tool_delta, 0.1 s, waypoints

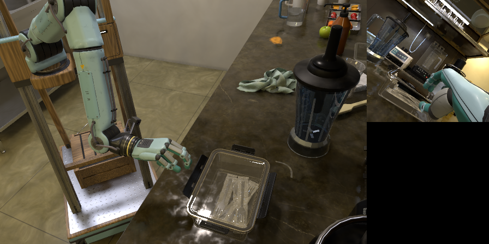R -53 653 596, 67 69 -25, 65 -72 -25, 31, tips 15 24 124, 24 70 125, 6 70 124, -10 40 64, -22 39 58. Camera 765, -5 64 77, 100 7 0

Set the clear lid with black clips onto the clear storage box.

R497512436511497502527t500485500i500514500m500514500r500500502l500500502
